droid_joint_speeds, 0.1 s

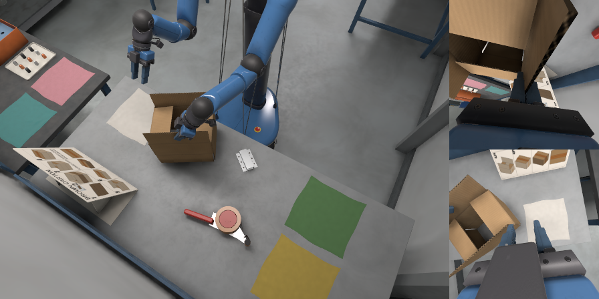R joints -5 19 121 -2 -109 3, 582 -180 344, 53 1 -85, 2 -100 0, 40. L joints -4 36 76 25 -91 -48, 691 75 263, 28 -45 -85, 84 54 0, 7. Torso joints 798. Base. Camera 1016 551 1239, -34 -27 -90, -53 85 -5

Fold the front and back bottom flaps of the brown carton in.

[0.00, 0.00, 0.00, 0.00, 0.00, 0.00, 0.57, 0.00, -0.25, 0.43, -0.18, 0.01, 0.47, 1.00, 0.000, 0.000, 0.000, 0.00]
